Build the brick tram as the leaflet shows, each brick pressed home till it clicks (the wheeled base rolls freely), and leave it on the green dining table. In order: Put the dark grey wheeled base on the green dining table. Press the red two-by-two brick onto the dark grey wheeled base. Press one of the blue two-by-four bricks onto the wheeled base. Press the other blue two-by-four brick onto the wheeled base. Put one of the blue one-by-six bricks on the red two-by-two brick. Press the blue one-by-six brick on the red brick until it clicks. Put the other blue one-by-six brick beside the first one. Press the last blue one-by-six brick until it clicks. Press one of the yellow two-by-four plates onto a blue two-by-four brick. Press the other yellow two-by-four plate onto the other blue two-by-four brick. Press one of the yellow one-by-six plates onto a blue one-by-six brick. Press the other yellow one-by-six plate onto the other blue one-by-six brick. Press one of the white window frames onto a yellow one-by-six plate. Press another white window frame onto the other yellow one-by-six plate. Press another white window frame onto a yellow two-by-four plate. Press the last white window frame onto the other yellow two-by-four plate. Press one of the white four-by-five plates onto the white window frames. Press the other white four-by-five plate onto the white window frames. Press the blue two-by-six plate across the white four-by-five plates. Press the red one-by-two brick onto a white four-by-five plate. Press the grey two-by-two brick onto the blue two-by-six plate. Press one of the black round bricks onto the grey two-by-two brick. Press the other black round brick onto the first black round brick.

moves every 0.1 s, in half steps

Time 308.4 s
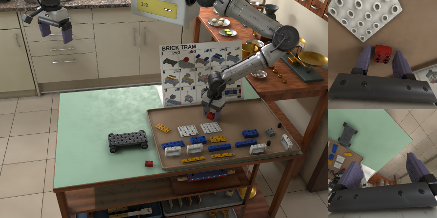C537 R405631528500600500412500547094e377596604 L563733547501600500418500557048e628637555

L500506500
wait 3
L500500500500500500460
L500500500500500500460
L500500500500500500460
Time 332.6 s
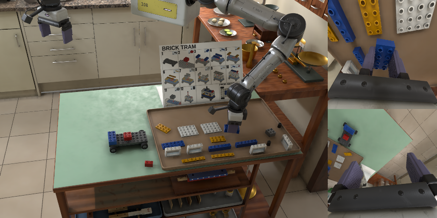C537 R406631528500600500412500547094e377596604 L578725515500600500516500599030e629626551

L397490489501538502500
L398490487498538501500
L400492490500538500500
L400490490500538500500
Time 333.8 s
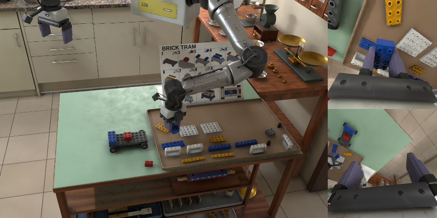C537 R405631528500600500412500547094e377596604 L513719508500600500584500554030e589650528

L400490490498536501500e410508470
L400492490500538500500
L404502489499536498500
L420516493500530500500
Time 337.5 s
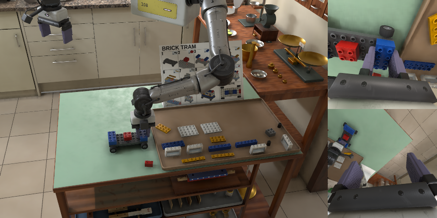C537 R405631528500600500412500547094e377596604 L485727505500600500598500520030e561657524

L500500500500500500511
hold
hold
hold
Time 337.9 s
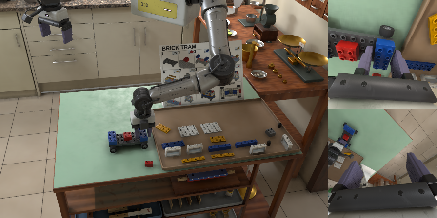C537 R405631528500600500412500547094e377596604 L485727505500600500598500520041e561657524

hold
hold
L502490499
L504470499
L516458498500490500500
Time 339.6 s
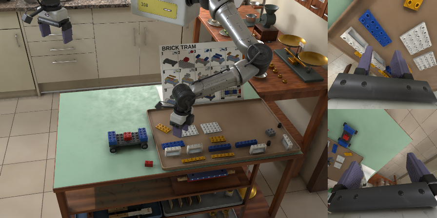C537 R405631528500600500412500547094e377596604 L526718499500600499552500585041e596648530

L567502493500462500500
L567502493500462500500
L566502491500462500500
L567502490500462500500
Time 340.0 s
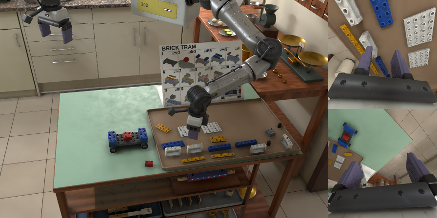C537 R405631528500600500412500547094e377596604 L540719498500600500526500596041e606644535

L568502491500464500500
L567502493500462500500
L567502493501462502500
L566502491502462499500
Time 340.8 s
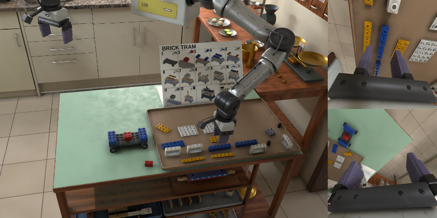C537 R406631528500600500412500547094e377596604 L565721494500600500477500597041e618637543

hold
L503502500
hold
hold
L500510500500500500484
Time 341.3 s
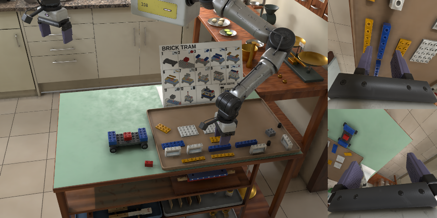C537 R405631528500600500412500547094e377596604 L566722494500600500476500597041e619637543

L500520500500502500500
L500528503
L498530501500502500500
L500526500
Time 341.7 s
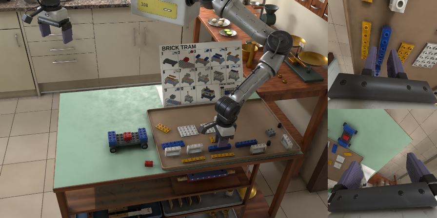C537 R405631528500600500412500547094e377596604 L566728495500600500478500597025e617640543

L500522500
L500514500
L500508500
L502504499
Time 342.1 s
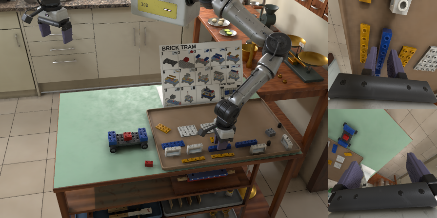C537 R405631528500600500412500547094e377596604 L566731495500600500478500597025e616641543

hold
L500500500
hold
L500500500500500500475
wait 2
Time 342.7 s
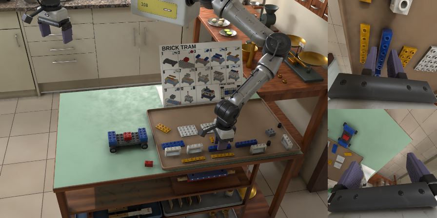C537 R405631528500600500412500547094e377596604 L566731495500600500478500597024e616642543

hold
hold
hold
hold
hold
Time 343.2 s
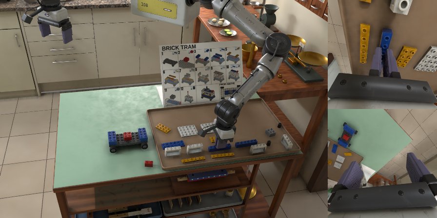C537 R405631528500600500412500547094e377596604 L566731495500600500478500597008e616642543

L500496500
L500478500
L497458500
L484438499
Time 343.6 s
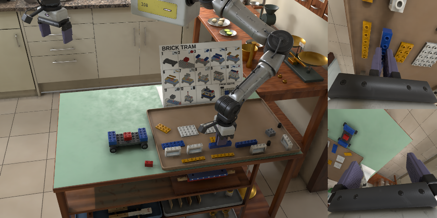C537 R406631528500600500412500547094e377596604 L566725495500600500478500597008e617639543

L466428501e504472492
L436436501e487488482
L410454500500500503500e467512472
L393476500
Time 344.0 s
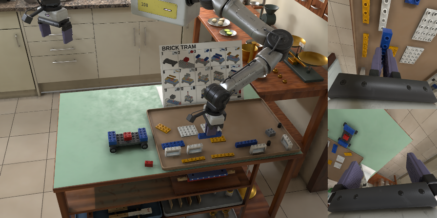C537 R405631528500600500412500547094e377596604 L551713495499600500478500597008e615637540

L391488501
L391496501500502500500
L391498501500502503500
L390500500
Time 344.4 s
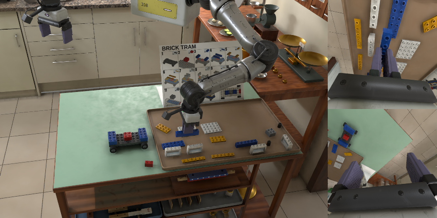C537 R405631528500600500412500547094e377596604 L527712495498600500478500598008e601645532

L393500500
L393500500
L391500501500502503500e412522473
L391500501e409518475
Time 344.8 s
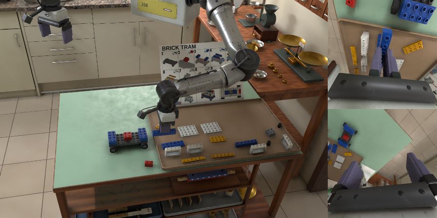C537 R405631528500600500412500547094e377596604 L504712495497600500479499598008e583652526

L393498500e407516482
L391500501500500503500e403516487
L391500501
L403504500
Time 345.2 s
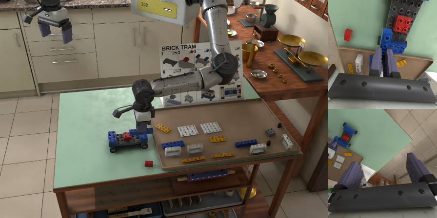C537 R405631528500600500412500547094e377596604 L481712495496600500479499598008e562655523

L418506501498502501500
L446516501
L468524501498500501500
L488522501
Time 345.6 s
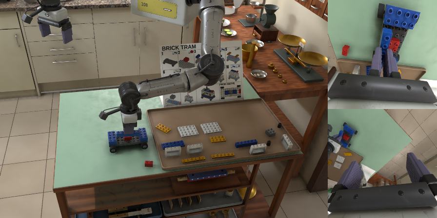C537 R405631528500600500412500547094e377596604 L471716496495600500480499598008e549657524

L497516500
hold
L500504500
L500502500
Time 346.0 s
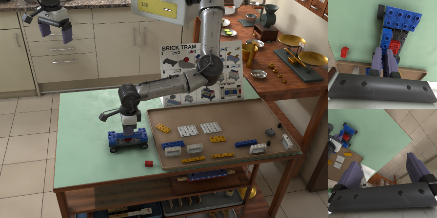C537 R405631528500600500412500547094e377596604 L471717495495600499480500598008e548658524

hold
hold
hold
L500504500
L500510500
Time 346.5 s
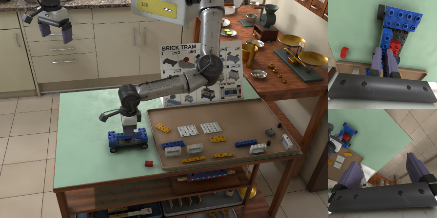C537 R405631528500600500412500547094e377596604 L471718495495600499480500598008e548658525

L500512500
L500508500
L501504502
L501502502
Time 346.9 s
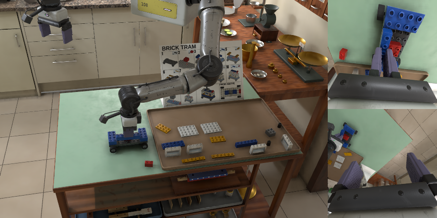C537 R405631528500600500412500547094e377596604 L471719495495600499480500598008e548659525

hold
L500502500
L500502500502500499500
L500504500502500496500
L500504500501500494500
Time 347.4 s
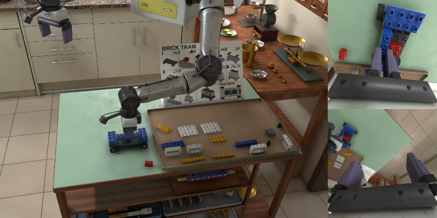C537 R405631528500600500412500547094e377596604 L471720496496600500480499598008e547659525

L500504500
hold
hold
hold
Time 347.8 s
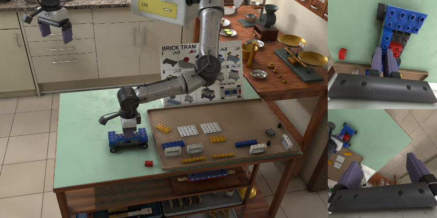C537 R405631528500600500412500547094e377596604 L471721496498600500480499598008e547659525

hold
L500504500500500497500
L498510501501500494500
L498510501
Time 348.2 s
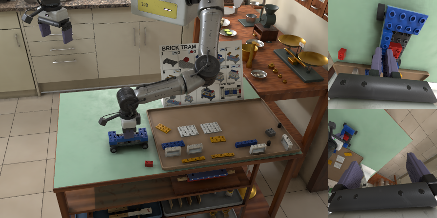C537 R406631528500600500412500547094e377596604 L471722496500600500480500598008e545659525

L498510501
L500508500
L498506501
L500504500
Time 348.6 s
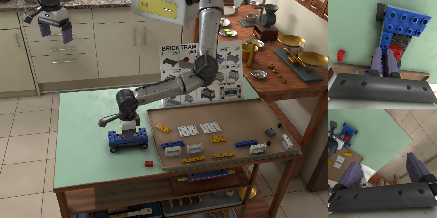C537 R405631528500600500412500547094e377596604 L471723496500600500480500598008e545660526

L501504502
hold
L501504502
hold
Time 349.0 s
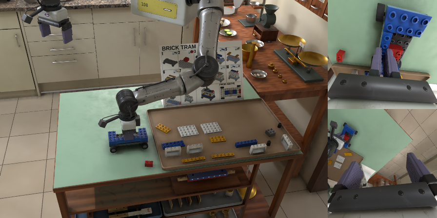C537 R405631528500600500412500547094e377596604 L471723496500600500480500598008e545660526

hold
hold
L500500500
hold
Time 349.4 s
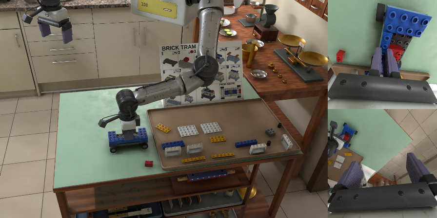C537 R405631528500600500412500547094e377596604 L471723496500600500480500598008e545660526

hold
hold
L500500500500500500510
L500500500500500500507
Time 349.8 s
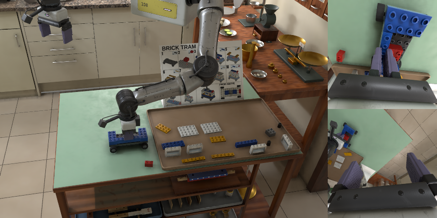C537 R405631528500600500412500547094e377596604 L471723496500600500480500598008e545660526

hold
hold
hold
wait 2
L500496500
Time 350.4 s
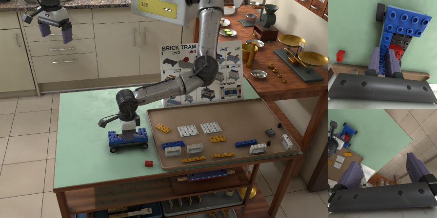C537 R405631528500600500412500547094e377596604 L471723496500600500480500598015e545660526

L500490500500498500500
L501488494
L503492488
L504498485
